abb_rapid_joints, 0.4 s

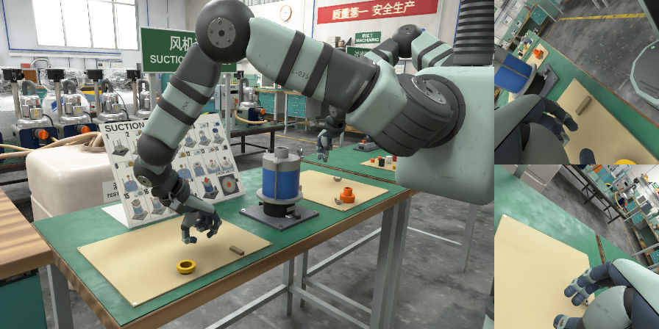R joints 126 23 43 112 68 14 29, 514 -226 130, 1 -1 -100, 79 -61 1, 21, tips 12 23 104, 20 56 106, 5 56 105, -8 34 55. L joints 128 38 -16 93 -29 -48 -113, 414 351 57, 0 0 -100, 4 100 0, 15, tips 14 -20 90, 14 -59 92, 6 -37 63, -8 -34 55. Torso joints 743. Base. Camera -164 769 416, 70 -67 -26, -69 -73 1
T_ROB_R: MoveAbsJ [125.7,22.7,43.0,112.3,68.4,13.7,29.4], vmax, fine, tool0;
T_ROB_R: g_MoveTo 20.7;
T_ROB_R: Set_thumb [11.9,22.7,104.0];
T_ROB_R: Set_index [19.7,56.0,105.6];
T_ROB_R: Set_middle [5.0,55.8,104.8];
T_ROB_R: Set_ring [-8.3,33.8,55.3];
T_ROB_L: MoveAbsJ [128.4,38.3,-16.3,93.3,-28.8,-47.8,-113.0], vmax, fine, tool0;
T_ROB_L: g_MoveTo 15.4;
T_ROB_L: Set_thumb [14.2,-19.8,90.5];
T_ROB_L: Set_index [14.0,-59.0,91.7];
T_ROB_L: Set_middle [5.6,-36.6,62.5];
T_ROB_L: Set_ring [-8.4,-34.2,55.0];
Set_torso [743.5];
Set_base [0.0,0.0,0.0];

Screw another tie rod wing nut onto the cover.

T_ROB_R: MoveAbsJ [118.7,26.2,36.2,99.2,66.4,12.8,31.1], vmax, fine, tool0;
T_ROB_R: g_MoveTo 21.0;
T_ROB_R: Set_thumb [12.0,22.5,104.1];
T_ROB_R: Set_index [19.4,56.7,105.6];
T_ROB_R: Set_middle [4.9,55.9,104.8];
T_ROB_R: Set_ring [-8.3,34.0,54.9];
T_ROB_L: g_MoveTo 15.7;
T_ROB_L: Set_thumb [14.3,-19.8,90.6];
T_ROB_L: Set_index [14.0,-59.3,91.5];
T_ROB_L: Set_middle [5.6,-36.6,62.2];
T_ROB_L: Set_ring [-8.4,-34.2,55.1];
Set_base [0.0,-0.1,0.0];
